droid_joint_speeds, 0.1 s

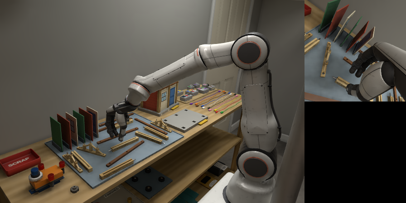R joints -16 7 115 -33 29 32, 629 138 79, 0 1 -100, 100 -5 0, 30, tips 21 41 177, 34 92 178, 9 92 178, -14 57 94, -30 56 85. Torso joints 468. Base. Camera -113 726 616, 63 -69 -36, -73 -68 4

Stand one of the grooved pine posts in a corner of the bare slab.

[0.00, 0.03, 0.02, -0.04, -0.04, 0.07, 0.78, 0.000, 0.000, 0.000, 0.000, 0.000, 0.000, 0.000, 0.000, 0.000, 0.000, 0.000, 0.000, 0.000, 0.000, 0.000, 0.000, 0.000, 0.000, 0.00]
